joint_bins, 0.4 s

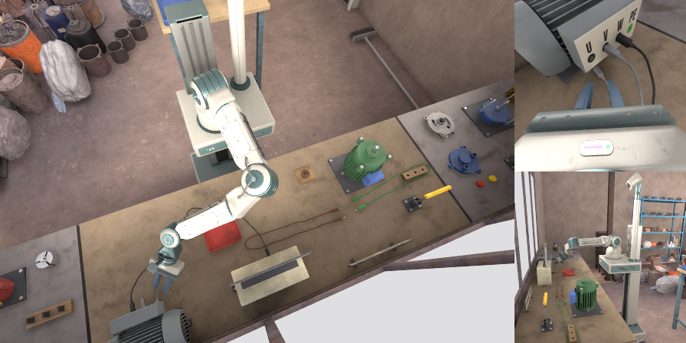R joints -11 90 -65 102 156 45 91, 599 -392 46, 60 -52 -61, -65 -76 1, 28. Torso joints 597. Base. Camera 689 -76 1044, -37 16 -92, 35 94 2

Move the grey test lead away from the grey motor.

139 140 127 105 144 126 121 65 128 128 128 128
